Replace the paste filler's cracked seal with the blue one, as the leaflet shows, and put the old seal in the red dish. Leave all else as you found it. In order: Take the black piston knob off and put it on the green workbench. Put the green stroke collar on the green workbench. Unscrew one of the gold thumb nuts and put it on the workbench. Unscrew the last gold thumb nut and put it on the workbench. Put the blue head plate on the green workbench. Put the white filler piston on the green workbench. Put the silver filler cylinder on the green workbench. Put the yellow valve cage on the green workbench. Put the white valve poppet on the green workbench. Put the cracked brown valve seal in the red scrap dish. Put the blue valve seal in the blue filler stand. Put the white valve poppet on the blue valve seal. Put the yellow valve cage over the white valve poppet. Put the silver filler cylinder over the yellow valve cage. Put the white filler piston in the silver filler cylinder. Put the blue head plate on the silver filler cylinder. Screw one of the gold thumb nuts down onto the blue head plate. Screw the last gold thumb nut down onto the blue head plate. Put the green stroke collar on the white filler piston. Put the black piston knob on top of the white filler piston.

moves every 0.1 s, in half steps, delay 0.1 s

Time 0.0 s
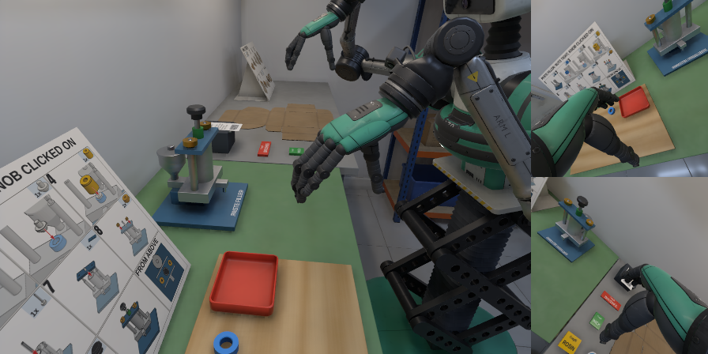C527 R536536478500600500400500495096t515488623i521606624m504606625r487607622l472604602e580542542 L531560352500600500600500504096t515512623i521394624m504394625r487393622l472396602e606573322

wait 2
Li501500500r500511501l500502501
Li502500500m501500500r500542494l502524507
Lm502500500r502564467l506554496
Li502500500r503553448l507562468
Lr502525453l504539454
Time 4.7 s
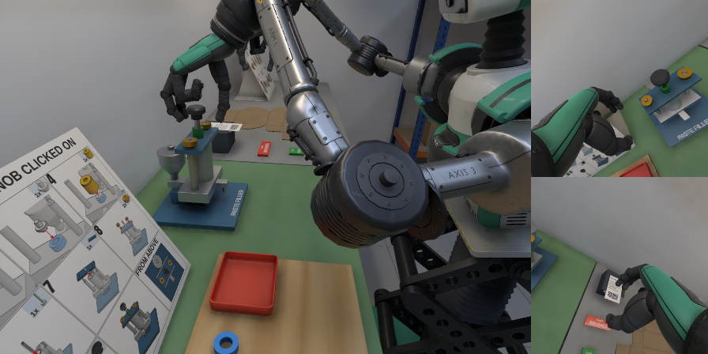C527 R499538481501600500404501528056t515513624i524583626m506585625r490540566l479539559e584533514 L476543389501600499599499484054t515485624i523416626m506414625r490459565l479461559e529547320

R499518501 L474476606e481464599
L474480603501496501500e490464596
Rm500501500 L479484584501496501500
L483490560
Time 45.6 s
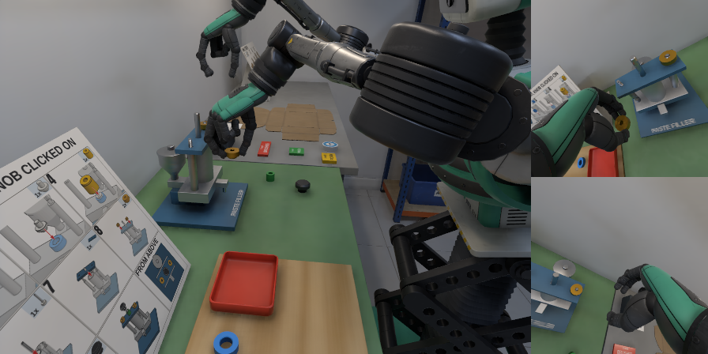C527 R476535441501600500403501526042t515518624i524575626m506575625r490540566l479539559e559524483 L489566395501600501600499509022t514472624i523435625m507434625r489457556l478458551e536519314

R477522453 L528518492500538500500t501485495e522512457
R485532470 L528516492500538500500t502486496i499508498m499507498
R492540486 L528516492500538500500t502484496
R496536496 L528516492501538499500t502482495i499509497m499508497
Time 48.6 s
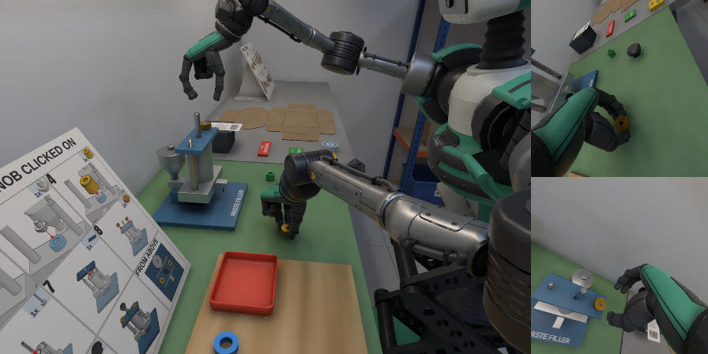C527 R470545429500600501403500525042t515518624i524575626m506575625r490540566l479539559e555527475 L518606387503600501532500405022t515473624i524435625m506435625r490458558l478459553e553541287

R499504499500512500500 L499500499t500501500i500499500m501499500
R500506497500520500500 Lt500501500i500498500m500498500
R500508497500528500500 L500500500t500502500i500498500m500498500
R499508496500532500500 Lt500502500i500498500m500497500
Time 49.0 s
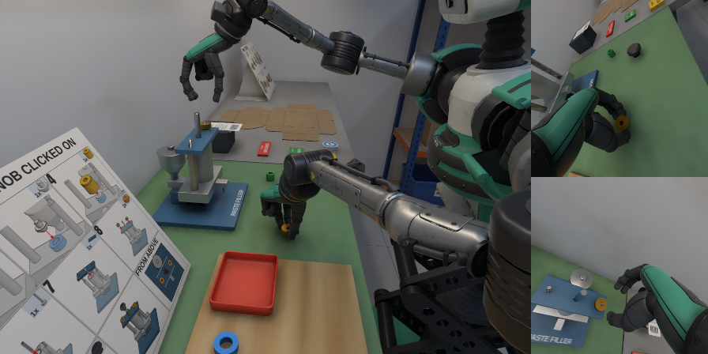C527 R470546429500600500406500535042t515518624i524575626m506575625r490540566l479539559e554527472 L518606387503600501532500405026t515475624i524433625m507433625r490458559l478459554e553541287

R499510496500534500500 L500496500t500506500i500494500m500494500r500501501l500501501
R500510497501536501500 L500486500t500509500i500492500m500492500r500502503l501502503
R500510497501536501500 L500474500t500506500r500502503l501501504
R500510497500536500500 L501470501r500502503l501501504
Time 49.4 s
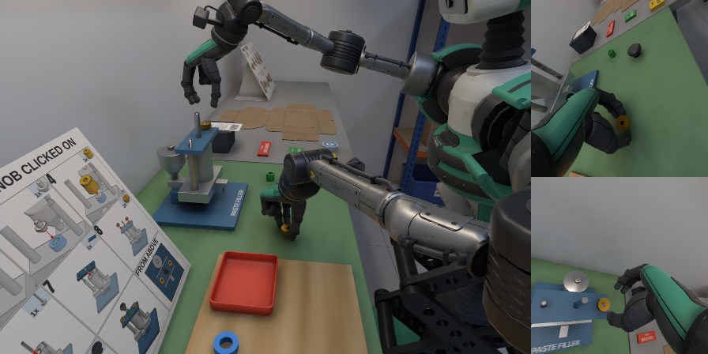C527 R469548428500600500417500556042t515518624i524575626m506575625r490540566l479539559e553526467 L518605387503600501532500405036t515479624i524428625m507428625r490459560l478460555e554541287

R500512497500534500500 L501472501r500500502l500500502
R500516497500530500500 L501482499t500499500r500500502l500500502
R500524497500526500500e496498470 Lr500500502
R500534497500516500500e499500487 Lr500500502
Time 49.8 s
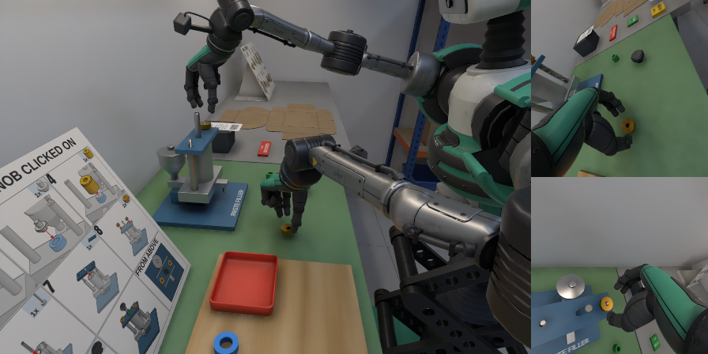C527 R469552427500600500435500576042t515518624i524575626m506575625r490540566l479539559e552526458 L518599387503600501532500405042t515482624i524425625m507425625r490460564l478461559e554540286

R500538497e499500501
R500538500e501504513
R500530503e500502511
R500516503e501496507
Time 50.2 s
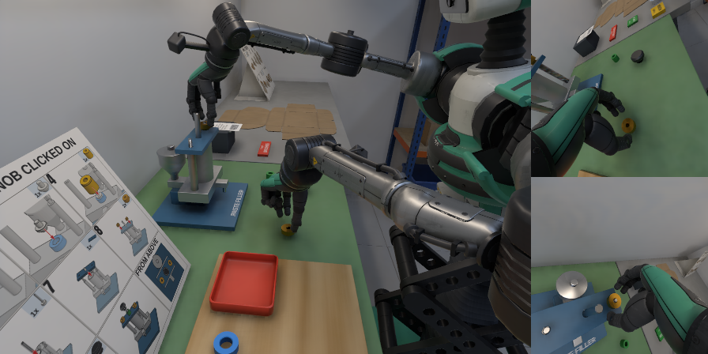C527 R469559427500600500439500579042t515518624i524575626m506575625r490540566l479539559e552526458 L518600387503600501532500405042t515481624i524425625m507425625r490460565l479461559e554540286

hold
R501498499
hold
Rt500503500i500497500m500497500
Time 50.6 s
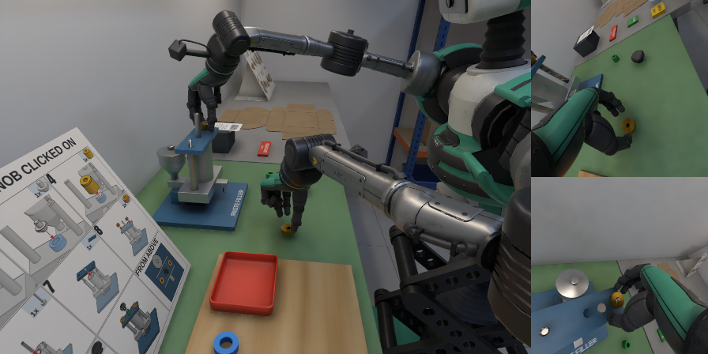C527 R469561427500600500439500579042t515518624i524575626m506575625r490540566l479539559e552526459 L518599387503600501532500405042t515481624i524425625m507425625r490460566l479461559e554540286

R501500501500498500500t500509500i500491500m500492500
R501500501500496500500t500504500i500498500m500499500
R500500503500496500500t501517496i499492498m500493498r500500498l500500499
R500498503500494500500t500502500i500496500m500497500r500500499l500500501
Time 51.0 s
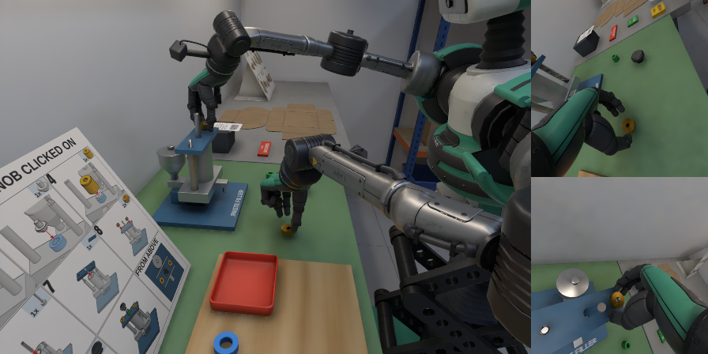C527 R469562427500600500438500578031t515524624i524569626m506570625r490540566l479539559e552526460 L518600387503600501532500405042t515481624i524425625m507425625r490460566l479461559e554540286

R501498501500492500500t500503500r499500500
R501498501500484500500i501500500m500500501r500500501l501500501
R500500500500456500500t501519494i499493497m500493497r500500499l501500498
R499500501500430500500t503532487i498486495m500486494r500500497
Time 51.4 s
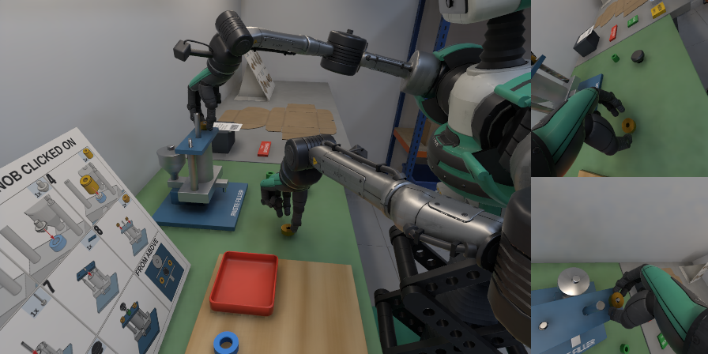C527 R469561427500600500432500573026t516527624i524567626m506568625r490540566l478539560e553526463 L518600387503600501532500405042t515481624i524425625m507425625r490460566l479461559e554540286

R500500503500418500500t504537482i497483494m499483492l501500497
R500500503500414500500t503536483r500500497l501500497
R497500503500414500500t503537483i498481494m499482493r500500497 L499500501
R497500503499414499500l500500498
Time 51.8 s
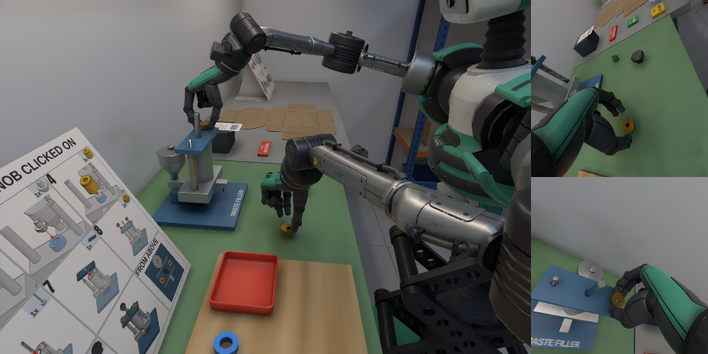C527 R470562427500600501403500525021t518530623i523566624m505566624r490540563l479539557e556528478 L518599387503600501532500405042t515481624i524425625m507425625r490460566l479461559e554540286

R497500503499414499500r500500497l500500498
R497500503497420500500t500534484i497484494m501485493l500500498
R496500501499448501500t499529488i497487496m501488495r500501497l500501498
Rt498525491i497490497m501490496l500501498
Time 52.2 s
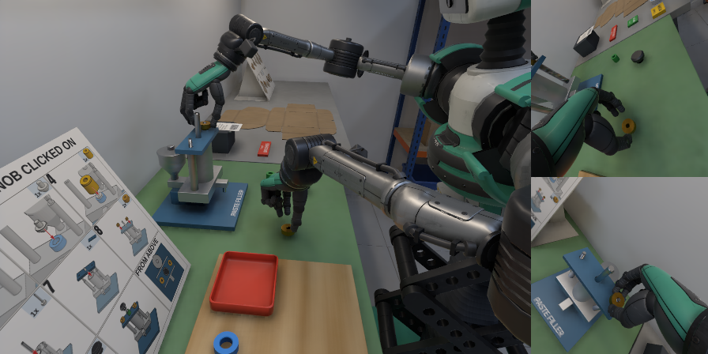C527 R470561427501600501406501465020t518530624i525564625m505565624r490540559l479539554e558533485 L518599387503600501532500405042t515481624i524425625m507425625r490460566l479461559e554540286

Rt497522492i498491497m501492497r500501498
Rt497520493i498492497m501493497r500501498l500501498
Rt497515495i499494498m501495498r500501499l500501499
R497500500500504500500t499505499i500498500m500498500r500500501l500500501
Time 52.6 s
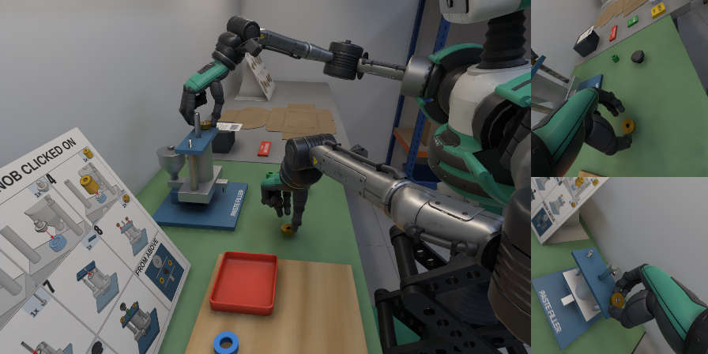C527 R470561427500600501410500457021t517529624i524564625m506565624r490541557l478541552e558533485 L518599387503600501532500405042t515481624i524425625m507425625r490460566l479461559e554540286

R497500500500508500500t501500500i500501500m499500500
R497498500500512500500t501499500i500502500m499501500l500499501
R499500499500518500500t501499500i500502500m500502500
R499500499500544500500t500499500i500503500m500503500
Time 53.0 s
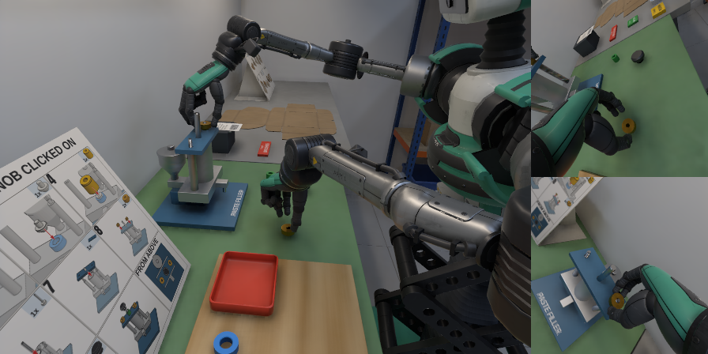C527 R469561427500600501408500461025t518526624i524566625m505566625r490541558l478540553e558533485 L518600387503600501532500405042t515481624i524425625m507425625r490460566l479461559e554540286

R501500499500570500500t500495499i500505500m500506500r500500501l501500501
R501498499499582501500t498495499m501504500r500499504l501499504
R501498499499586501500t498496500
R500498500501586501500t498499501i500502501r500499503l500500502
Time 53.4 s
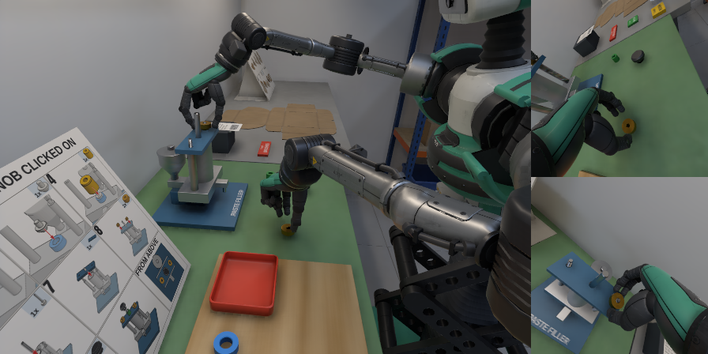C527 R469561427500600500400500505034t518522624i524570625m505571625r490541559l479540554e557529482 L518600387503600501532500405042t515481624i524425625m507425625r490460566l479461559e554540286

R500498500503586500500r500500502l500500502
R500500500501586499500t499501500r500500502
R501500499500582500500m500501501r500500502
R503498500501552501500r500500502l500500502
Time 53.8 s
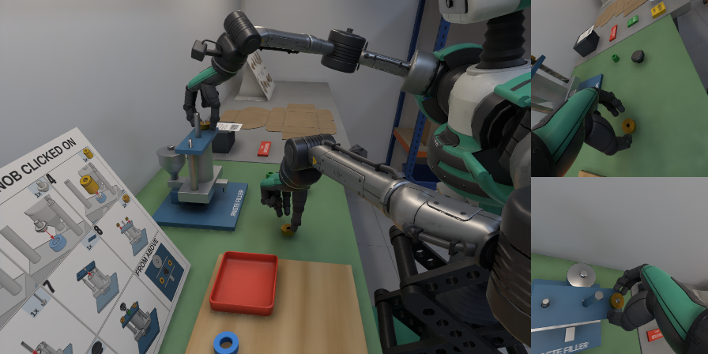C527 R469562428500600499427501569036t516521624i524572626m506572625r490540563l479539557e553525463 L518600387503600501532500405042t515481624i524425625m507425625r490460566l479461559e554540286

R503498500r500500502
R501500501501504499500
hold
hold
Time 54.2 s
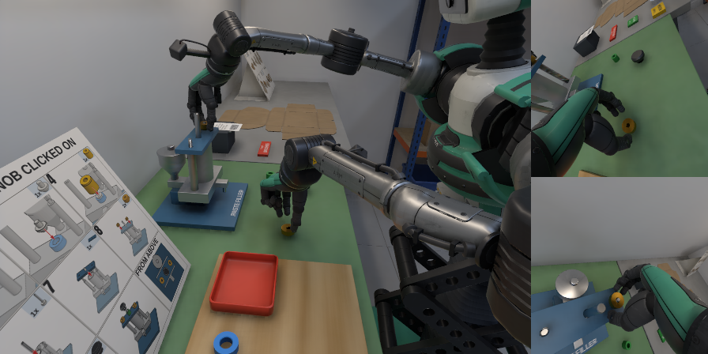C527 R469561428500600500439500579036t515521624i524572626m506573626r490540565l478539559e552525459 L518599388503600501532500405042t515481624i524425625m507425625r490460566l479461559e554540286

hold
hold
R491500522t500496500i500504499m500504499
R482500542
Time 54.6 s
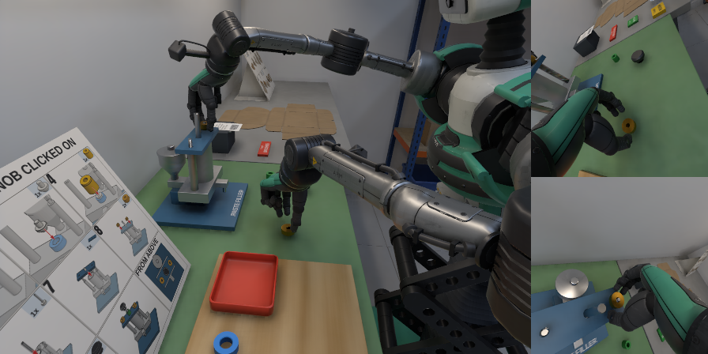C527 R469562427500600500439500579036t515521624i524572626m506573626r490540566l478539559e552525459 L518600387503600501532500405042t515481624i524425625m507425625r490460566l479461559e554540286

R489500544i500503500m500503500
R499500537
R497500531t498511500
R487500524t499514500
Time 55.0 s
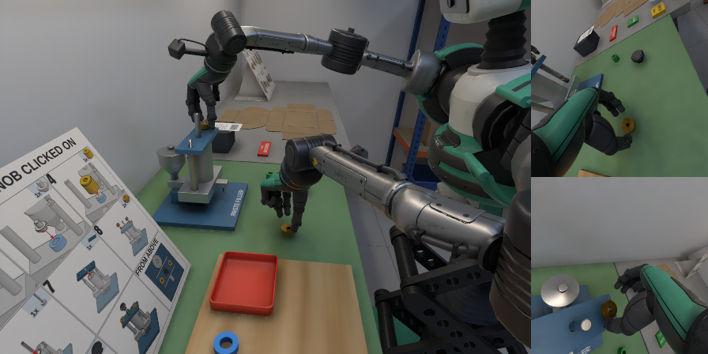C527 R468561434500600500439500579055t515507624i524576625m506576625r490540566l478539559e553525463 L518599387503600501532500405042t515481624i524425625m507425625r490460566l479461559e554540286

R479500512t502516500
R472500499t506514500
R472500485t508510500
R478500477t508504500
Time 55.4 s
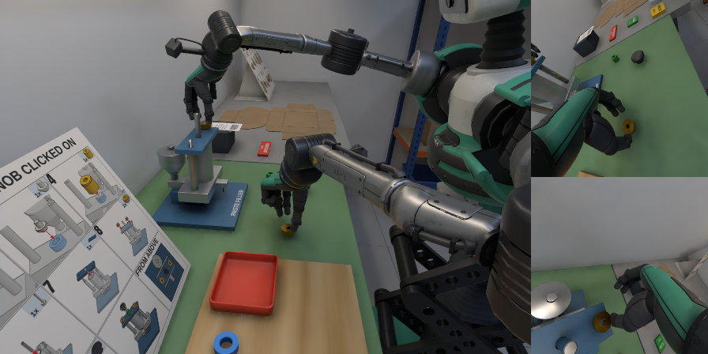C527 R463561438500600500439500579037t511524624i524576626m506576626r490540566l478539559e552525458 L518599388503600501532500405042t515481624i524425625m507425625r490460566l479461559e554540286

R485500473t506498500
R493500473t504495500
R503500477t501493500
R513498485t500493501
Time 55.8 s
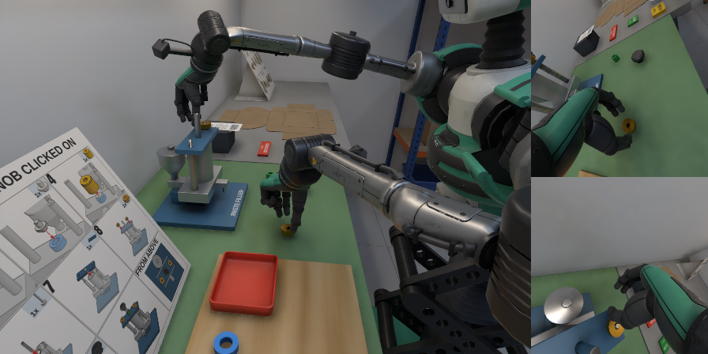C527 R460562433500600500439500579036t518525624i524576626m506576626r490540566l478539559e552526451 L518600387503600501532500405042t515481624i524425625m507425625r490460566l479461559e554540286

R520498495t498493501
R525498503t496493501
R528500512t494493500
R526500522t490494500
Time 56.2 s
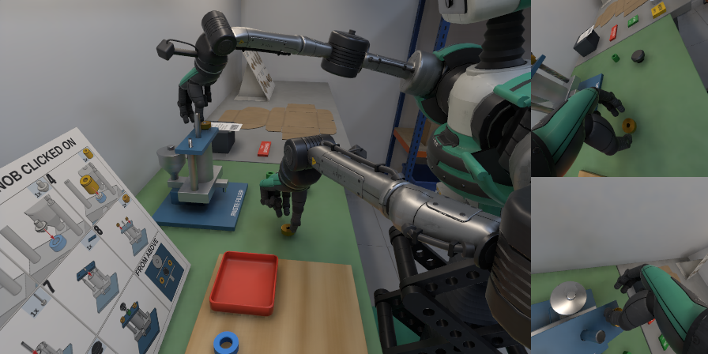C527 R463561431500600500439500579041t524520624i524576626m506576626r490540566l478539559e552525455 L518600387503600501532500405042t515481624i524425625m507425625r490460566l479461559e554540286

R519500529t487498500
R509500533t486504500e502508531
R495500530t489511499
R484500521t495513499
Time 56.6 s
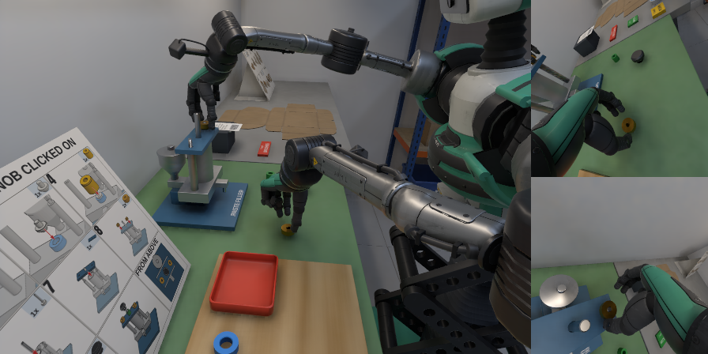C527 R468561435500600500439500579055t513506624i524576626m506576626r490540566l478539559e553525464 L518599387503600501532500405042t515481624i524425625m507425625r490460566l479461559e554540286

R476500504t500510499
R475500491t503507500
R478498483t506504501
R479500478t509501501
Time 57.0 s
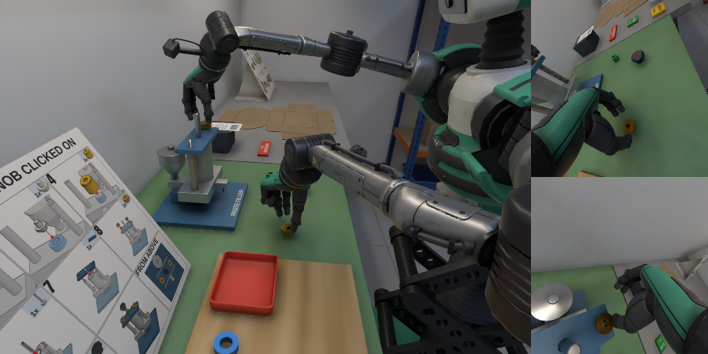C527 R463561437500600500439500579041t505521623i524576626m506576626r490540566l478539559e552526460 L518599388503600501532500405042t515481624i524425625m507425625r490460566l479461559e554540286

R486502471t510496502
R495502469t510493502
R508502473t509489502
R517502483t505487502
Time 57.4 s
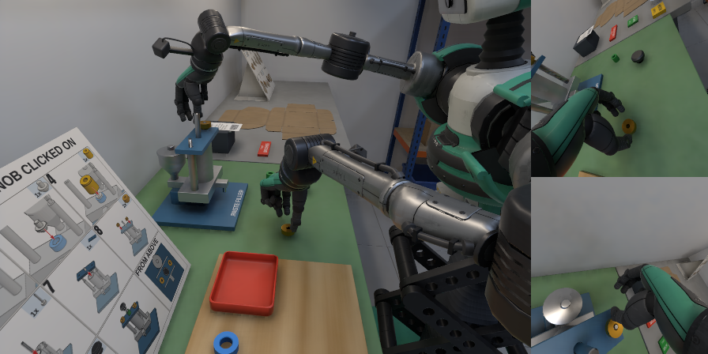C527 R460561433500600500439500579033t514528623i524576626m506576626r490540566l478539559e552526451 L518600388503600501532500405042t515481624i524425625m507425625r490460566l479461559e554540286

R524500496t501488501
R527498508t498491500
R525498517t496494500
R522498523t491497500
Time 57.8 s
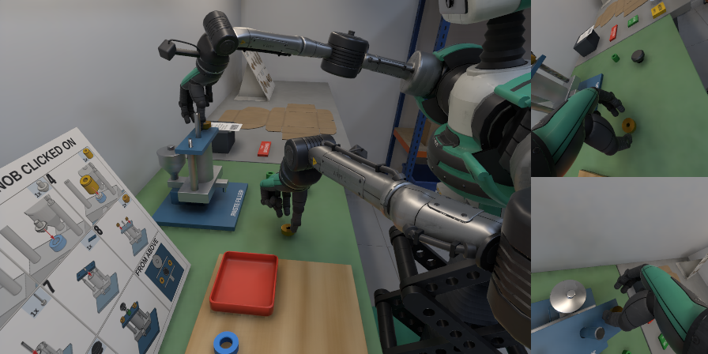C527 R464562431500600500439500579046t524515625i524576626m506576626r490540566l478539559e552526457 L518600387503600501532500405042t515481624i524425625m507425625r490460566l479461559e554540286

R514498529t490502500
R504498530t489508499
R491500525t492513499
R480500517t496515499
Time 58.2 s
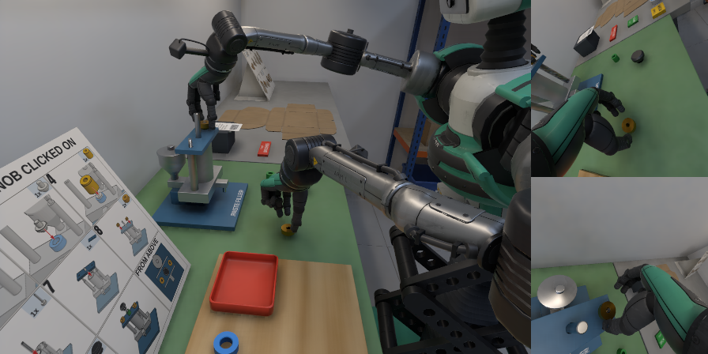C527 R468561435500600500439500579057t515504624i524576626m506576626r490540566l478539559e553526464 L518599387503600501532500405042t515481624i524425625m507425625r490460566l479461559e554540286

R474500502t501514499
R473498490t505511500
R475500480t508507500
R478500474t510502501
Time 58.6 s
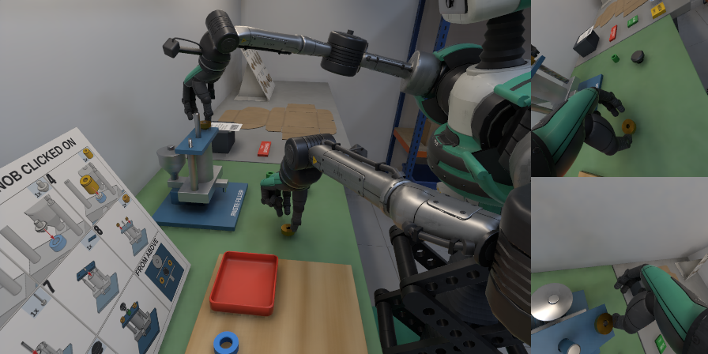C527 R463561437500600500439500579040t506521623i524576626m506576626r490540566l478539559e552526459 L518599388503600501532500405042t515481624i524425625m507425625r490460566l479461559e554540286

R489502471t510496502
R501502472t508492502
R510500479t505490502
R519498490t501489502
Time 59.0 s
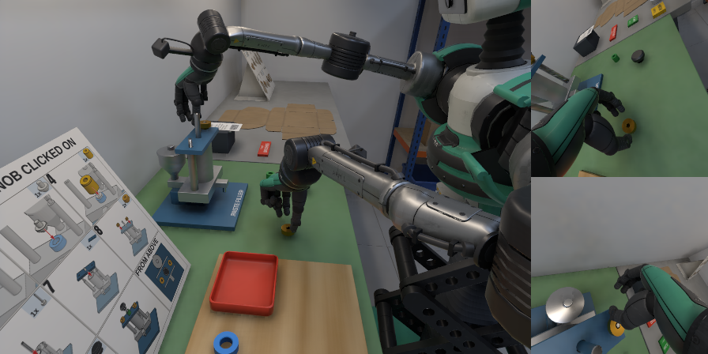C527 R461561431500600500439500579036t519525624i524576626m506576626r490540566l478539559e552526451 L518600387503600501532500405042t515481624i524425625m507425625r490460566l479461559e554540286

R525498503t499491501
R528500512t497493501
R524500519t494494500
R518500524t490498500
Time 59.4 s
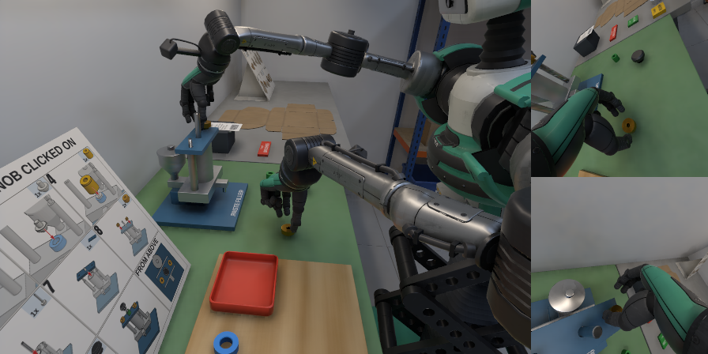C527 R465561431500600500439500579046t524515625i524576626m506576626r490540566l478539559e552526458 L518600387503600501532500405042t515481624i524425625m507425625r490460566l479461559e554540286

R508500528t489503499
R499500528t489509499
R487500521t493512499
R477500511t499514499
